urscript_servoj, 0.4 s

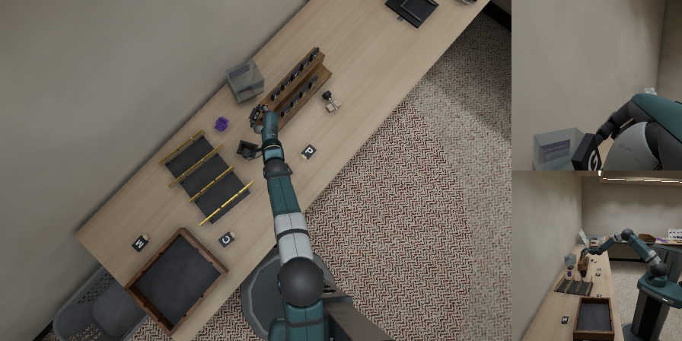R joints 88 48 86 -27 42, 127 -773 251, 43 -61 -66, -50 -77 39, 22, tips 15 22 124, 16 72 126, 6 45 63. Torso joints 672. Base. Camera 157 -394 1221, -1 -19 -98, -100 8 0
servoj([1.5276, 0.8332, 1.5079, -0.4719, 0.7295])
rq_move(197)
set_thumb([0.015, 0.022, 0.124])
set_index([0.016, 0.072, 0.126])
set_middle([0.006, 0.045, 0.063])
set_torso([0.672])
set_base([0.000, 0.000, 0.0000])

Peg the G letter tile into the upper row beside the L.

servoj([1.5489, 0.8966, 1.4253, -0.4213, 0.8270])
rq_move(237)
set_thumb([0.016, 0.032, 0.122])
set_index([0.017, 0.062, 0.124])
